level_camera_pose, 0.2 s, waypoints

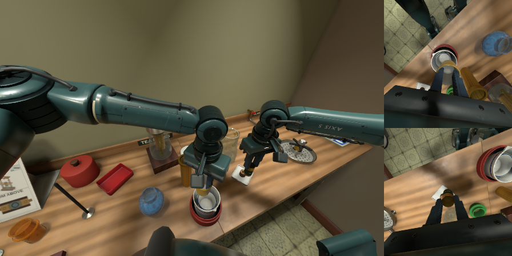R 215 379 298, 0 100 1, -96 0 -27, 28. L 35 356 214, -1 100 -1, -86 0 52, 22. Base. Camera 1332, 0 59 81, 100 0 0
R554595325500600501404500473028 L509589303499600499414500552022 B500500500

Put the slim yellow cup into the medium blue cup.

R554595325500600501404500473024 L512593304500600500413500549023
